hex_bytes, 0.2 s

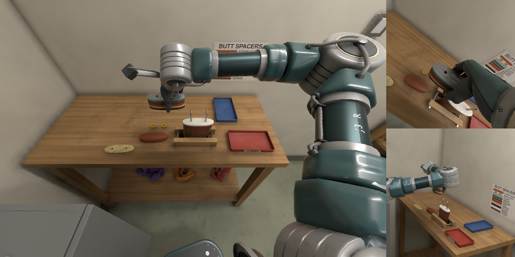R -89 334 414, -12 99 3, -15 -4 99, 37, tips 15 21 124, 21 73 125, 4 72 125, -13 69 122, -28 69 109. Base. Head -18 48. Camera 1366, 1 75 66, 100 -1 0

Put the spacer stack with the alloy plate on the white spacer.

5CD7B07BC7F780381FC42800800800800800800800800800800800800800800800800800800800800
